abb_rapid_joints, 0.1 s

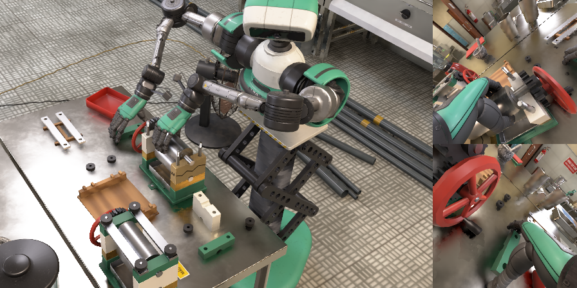R joints 109 83 -121 130 47 -50 57, 442 -264 14, 0 0 -100, 99 12 0, 96, tips 15 -21 118, 21 115 118, 4 116 120, -12 117 116, -28 112 97. L joints 120 21 -107 116 67 -76 99, 446 -34 126, 0 -1 -100, -100 1 0, 40, tips 16 -18 124, 21 -73 125, 4 -72 125, -12 -75 122, -28 -79 109. Torso joints 239. Base. Camera 1174 1072 1183, -50 -60 -62, -80 60 7
T_ROB_R: MoveAbsJ [109.4,83.0,-121.3,130.3,46.6,-49.7,57.1], vmax, fine, tool0;
T_ROB_R: g_MoveTo 96.0;
T_ROB_R: Set_thumb [15.3,-21.5,118.0];
T_ROB_R: Set_index [21.0,115.1,118.5];
T_ROB_R: Set_middle [3.8,116.3,119.6];
T_ROB_R: Set_ring [-12.5,116.9,115.8];
T_ROB_R: Set_little [-27.7,111.8,96.9];
T_ROB_L: MoveAbsJ [119.7,21.4,-106.8,116.4,67.2,-76.3,99.3], vmax, fine, tool0;
T_ROB_L: g_MoveTo 39.8;
T_ROB_L: Set_thumb [16.0,-17.9,123.9];
T_ROB_L: Set_index [21.4,-73.0,125.2];
T_ROB_L: Set_middle [4.1,-72.5,125.4];
T_ROB_L: Set_ring [-12.2,-75.0,122.0];
T_ROB_L: Set_little [-27.6,-78.8,108.8];
Set_torso [238.9];
Set_base [0.0,0.0,0.0];

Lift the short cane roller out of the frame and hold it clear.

T_ROB_R: MoveAbsJ [110.7,83.9,-119.8,131.2,49.4,-51.4,55.1], vmax, fine, tool0;
T_ROB_R: Set_thumb [15.4,-21.5,117.9];
T_ROB_R: Set_index [21.1,115.0,118.7];
T_ROB_R: Set_middle [3.8,115.8,119.7];
T_ROB_R: Set_ring [-12.5,117.0,115.6];
T_ROB_R: Set_little [-27.9,113.7,96.1];
T_ROB_L: MoveAbsJ [119.8,21.2,-106.4,116.1,67.7,-76.7,99.4], vmax, fine, tool0;
T_ROB_L: g_MoveTo 25.2;
T_ROB_L: Set_thumb [21.2,-68.9,101.1];
T_ROB_L: Set_index [20.1,-42.7,115.0];
T_ROB_L: Set_middle [4.7,-56.3,119.6];
T_ROB_L: Set_ring [-12.2,-66.5,120.4];
T_ROB_L: Set_little [-26.9,-73.3,108.9];
Set_base [0.1,-0.1,0.0];
